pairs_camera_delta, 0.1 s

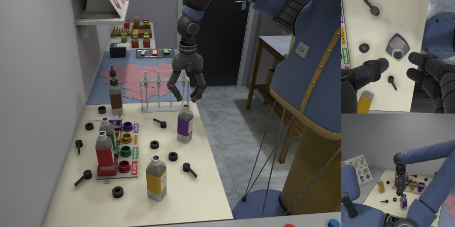R 62 -68 991, 1 83 55, 99 -7 8, 32, tips 0 -28 176, 15 27 178, -15 26 178. Base. Camera 710, 0 -83 -55

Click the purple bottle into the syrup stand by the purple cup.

position x=-2 y=+9 z=+10 rotation rx=+0.0 ry=+0.1 rz=+0.0 grip=-1 thumb thumb_x=+0 thumb_y=+0 thumb_z=+0 index index_x=+0 index_y=-1 index_z=-1 middle middle_x=+0 middle_y=+0 middle_z=+0 | base forward=+0 left=+0 turn_left=+0.0
